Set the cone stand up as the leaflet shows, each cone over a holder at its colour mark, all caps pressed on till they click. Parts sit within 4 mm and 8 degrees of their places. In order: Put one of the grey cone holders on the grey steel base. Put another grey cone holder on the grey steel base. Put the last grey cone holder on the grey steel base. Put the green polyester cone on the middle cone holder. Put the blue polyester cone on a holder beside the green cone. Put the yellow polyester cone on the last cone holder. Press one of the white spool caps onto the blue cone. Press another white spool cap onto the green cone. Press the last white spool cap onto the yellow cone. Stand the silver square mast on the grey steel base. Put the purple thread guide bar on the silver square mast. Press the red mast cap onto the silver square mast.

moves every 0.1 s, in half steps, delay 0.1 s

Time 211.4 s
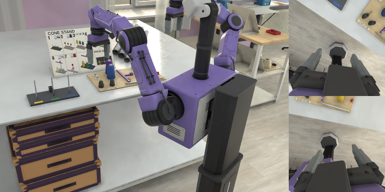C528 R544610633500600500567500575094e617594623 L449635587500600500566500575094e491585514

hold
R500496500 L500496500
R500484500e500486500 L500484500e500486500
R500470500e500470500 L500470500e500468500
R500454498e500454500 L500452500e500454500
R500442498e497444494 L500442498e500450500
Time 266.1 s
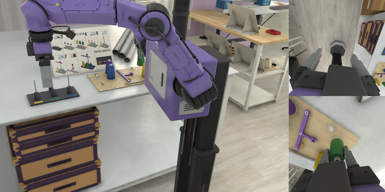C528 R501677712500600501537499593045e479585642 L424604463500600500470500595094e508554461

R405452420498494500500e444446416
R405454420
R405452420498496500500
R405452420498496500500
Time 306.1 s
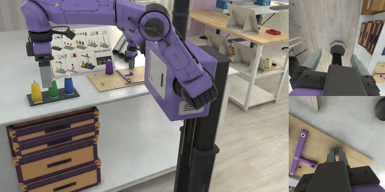C528 R487700716500600500538500593015e476601646 L424605462500600500470500595094e508554461

hold
R495472491
R486446479
R460436452500498500500
R441446426500496500500e442438434
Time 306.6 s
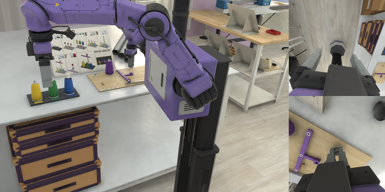C528 R485695714500600500538500593015e474597644 L424604463500600500470500595094e508554461

R427454408e437438421
R425458402498496500500e442442414
R423458402498496498500
R423460402498494498500
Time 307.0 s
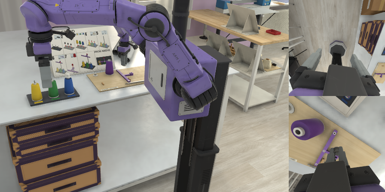C528 R473686698500600501536499593015e464586630 L424605462500600500470500595094e508554461

R423458402
R424460400498496500500
R424458400498496500500e477460404
R423460402498494500500e483466401
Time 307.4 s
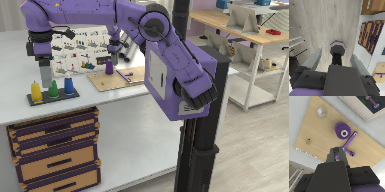C528 R459679680500600501533499594015e457576613 L424605462500600500470500595094e508555462

R423458402e487472401
R423460402498496500500e495474404
R423458402498496500500e501476405
R423460402498496500500e508480409
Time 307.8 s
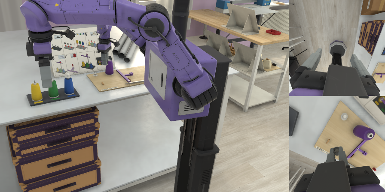C528 R445671663500600501531499595015e455571595 L424605462500600500470500595094e508554462

R423458402498496500500e512484412
R423460402498496500500e515486416
R421460402498494500500e517490422
R419462402e516494430
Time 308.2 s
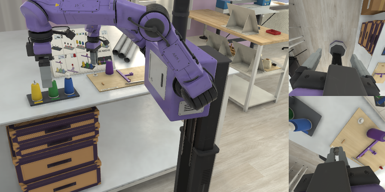C528 R432663645500600501528499596015e457567578 L424605462500600500470500595094e508554462

R413470407498496500500e512502442
R406482412498496500500e503510455
R397500421498494500500e491522473
R392514430e480532486
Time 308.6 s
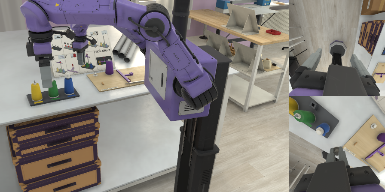C528 R416659628500600500526500597015e460568566 L424605462500600500470500595094e508554462

R389528440500496500500e470542499
R386534448500496500500e463550508
R386540452e458556517
R392540456498496502500e458560521
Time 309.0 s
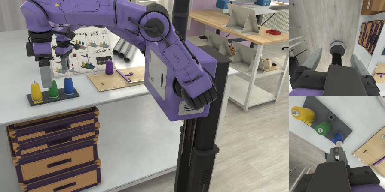C528 R396663617501600500523499597015e455575565 L424605462500600500470500595094e508554461

R411534462498496502500
R433524473
R462514486
hold
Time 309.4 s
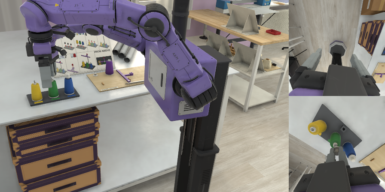C528 R381669611501600500521500598015e448584569 L424605462500600500470500595094e508554461

R498500500500500502500
hold
hold
R500502500
